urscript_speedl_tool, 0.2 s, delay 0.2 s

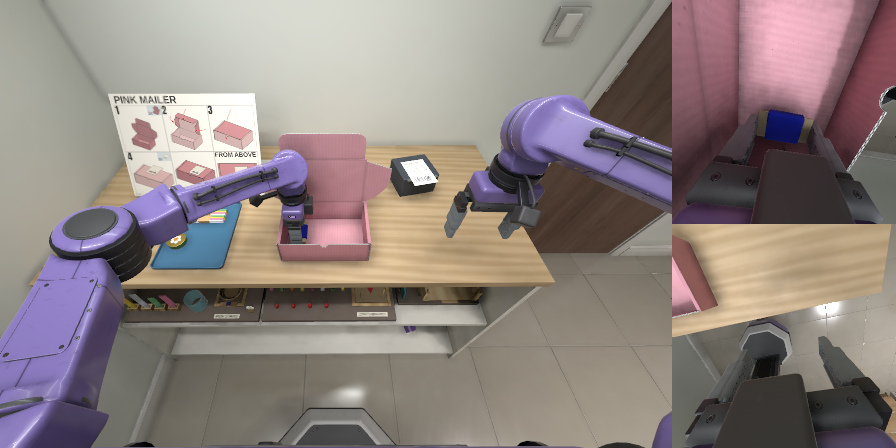R 270 402 323, 0 100 0, 100 0 -2, 94. L -103 580 464, -1 100 -1, 1 -1 -100, 71. Base. Head 0 50. Camera 621, 0 77 64, 100 0 0

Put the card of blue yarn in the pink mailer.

speedl(in_tool([0.000, 0.000, 0.000, 0.00, 0.00, 0.00]), a=5) # right
rq_move(0) # right
speedl(in_tool([0.000, 0.001, 0.003, 0.02, 0.00, 0.00]), a=5) # left
rq_move(33) # left
set_base([0.000, 0.000, 0.00])
set_head([0.00, 0.00])
